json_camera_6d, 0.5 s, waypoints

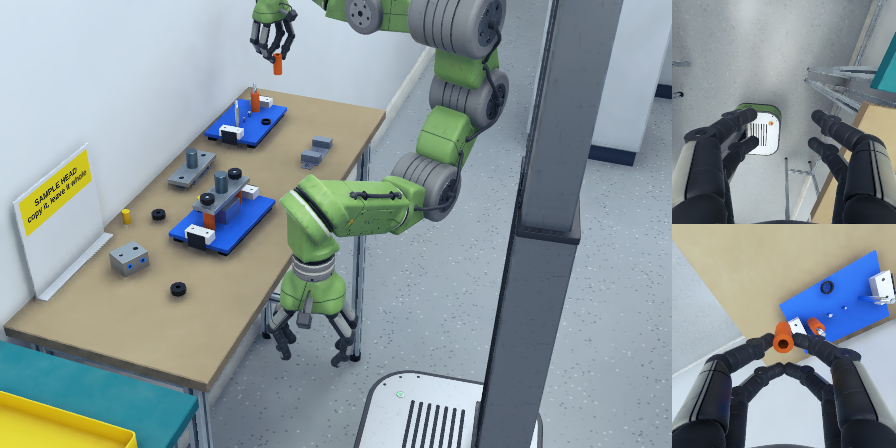R -158 -423 2002, -2 82 58, -73 38 -57, 15, tips 19 -16 146, 18 16 146, -18 6 142, -18 -6 142. L -34 187 1218, -2 82 57, -99 -11 13, 60, tips 18 38 147, 18 -38 147, -18 -38 147, -18 38 147. Base. Camera 1836, 2 -82 -57
{"right": {"position": [-0.158, -0.423, 2.002], "rotation": [0.684, 0.432, -0.587, -0.729, 0.384, -0.567], "gripper": 0.015, "thumb": [0.019, -0.016, 0.146], "index": [0.018, 0.016, 0.146], "middle": [-0.018, 0.006, 0.142], "ring": [-0.018, -0.006, 0.142]}, "left": {"position": [-0.034, 0.187, 1.218], "rotation": [-0.166, 0.560, -0.812, -0.986, -0.110, 0.126], "gripper": 0.060, "thumb": [0.018, 0.038, 0.147], "index": [0.018, -0.038, 0.147], "middle": [-0.018, -0.038, 0.147], "ring": [-0.018, 0.038, 0.147]}, "base": [0.000, 0.000, 0.000]}

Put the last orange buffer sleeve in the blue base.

{"right": {"position": [-0.225, -0.372, 1.911], "rotation": [0.994, 0.074, -0.075, -0.104, 0.569, -0.815], "gripper": 0.001, "thumb": [0.019, -0.003, 0.141], "index": [0.018, -0.003, 0.138], "middle": [-0.018, -0.001, 0.140], "ring": [-0.018, 0.001, 0.140]}, "left": {"position": [-0.035, 0.186, 1.218], "rotation": [-0.165, 0.560, -0.812, -0.986, -0.110, 0.125], "gripper": 0.061, "thumb": [0.018, 0.038, 0.147], "index": [0.018, -0.038, 0.147], "middle": [-0.018, -0.038, 0.147], "ring": [-0.018, 0.038, 0.147]}, "base": [0.000, 0.000, 0.000]}
